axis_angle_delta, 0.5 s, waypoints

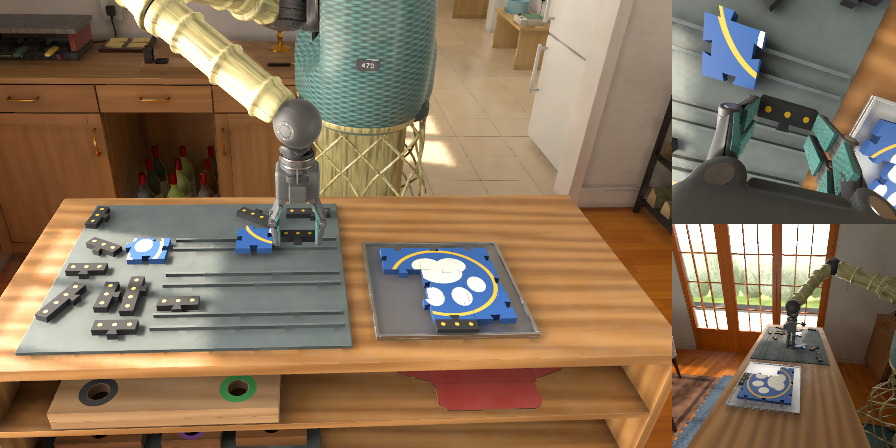R 699 -134 81, 0 -1 -100, -9 100 -1, 69. Base. Camera 1680 -42 725, -85 -2 -53, -3 100 2

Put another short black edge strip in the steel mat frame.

position: -3.7 18.5 0.1; rotation: 0.50 -0.50 -0.70 0.7; gripper: 6.0
base: 0.0 0.0 0.0
